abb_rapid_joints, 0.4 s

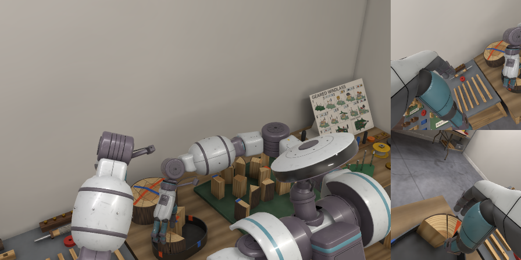R joints 114 10 -95 92 118 -60 -53, 551 254 132, -2 1 -100, -59 81 2, 70, tips 22 12 153, 30 103 154, 6 103 154. L joints 108 94 -32 122 100 -101 31, 434 477 515, 0 0 -100, -100 0 0, 119, tips 21 14 152, 30 -130 154, 6 -130 154. Torso joints 460. Base. Camera -606 812 1368, 73 -44 -52, -52 -85 -1
T_ROB_R: MoveAbsJ [113.9,10.2,-94.5,92.2,118.4,-59.7,-53.0], vmax, fine, tool0;
T_ROB_R: g_MoveTo 70.3;
T_ROB_R: Set_thumb [21.9,12.4,152.9];
T_ROB_R: Set_index [29.6,103.1,154.4];
T_ROB_R: Set_middle [6.0,103.1,154.2];
T_ROB_L: MoveAbsJ [107.8,93.6,-31.5,122.4,99.9,-100.6,31.0], vmax, fine, tool0;
T_ROB_L: g_MoveTo 119.0;
T_ROB_L: Set_thumb [21.5,13.7,151.9];
T_ROB_L: Set_index [29.9,-129.6,153.6];
T_ROB_L: Set_middle [5.8,-130.1,154.5];
Set_torso [459.5];
Set_base [0.0,0.0,0.0];

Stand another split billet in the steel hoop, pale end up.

T_ROB_R: MoveAbsJ [122.4,22.0,-98.5,106.1,111.6,-47.9,-27.4], vmax, fine, tool0;
T_ROB_R: g_MoveTo 70.7;
T_ROB_R: Set_thumb [21.8,12.0,153.3];
T_ROB_R: Set_index [29.6,103.4,154.4];
T_ROB_R: Set_middle [6.1,103.1,154.2];
T_ROB_L: MoveAbsJ [108.0,93.2,-31.1,122.3,99.8,-101.2,31.2], vmax, fine, tool0;
Set_torso [458.0];
Set_base [-0.1,-0.1,0.0];
